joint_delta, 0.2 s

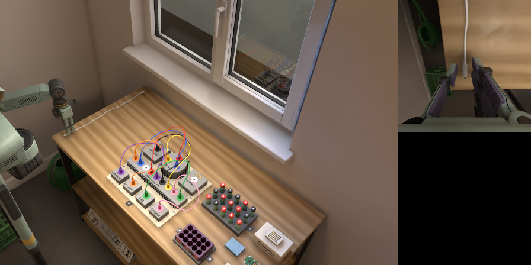R joints -102 89 84 125 87 95 -23, 529 249 823, 0 0 -100, -2 -100 0, 28. Torso joints 616. Base. Camera 0 -1098 2170, 52 47 -71, 70 -71 4

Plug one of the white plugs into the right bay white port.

R498493513503513493494494 B500500500
